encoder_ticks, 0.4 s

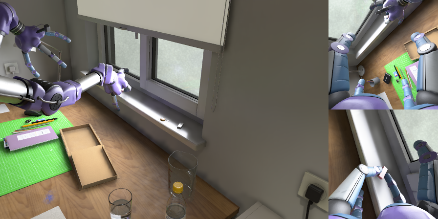R joints 53 -17 36 6 -41 96, 939 15 33, 78 24 -58, 28 -96 -2, 13, tips 0 -17 179, 116 0 177, 0 16 179, -116 0 177. L joints 30 -9 121 46 -137 122, 659 208 237, 68 -7 -73, -25 -96 -14, 195, tips 0 110 179, 110 0 179, 0 -110 179, -110 0 179. Camera -98 -832 523, 80 44 -42, 50 -87 4
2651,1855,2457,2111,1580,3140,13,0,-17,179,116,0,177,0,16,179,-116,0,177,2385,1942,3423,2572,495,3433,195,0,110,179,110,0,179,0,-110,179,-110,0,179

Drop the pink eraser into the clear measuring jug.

2523,1887,2728,2185,1340,3228,0,0,-10,176,118,0,176,0,4,172,-118,0,176,2385,1941,3423,2571,495,3432,195,0,110,179,110,0,179,0,-110,179,-110,0,179
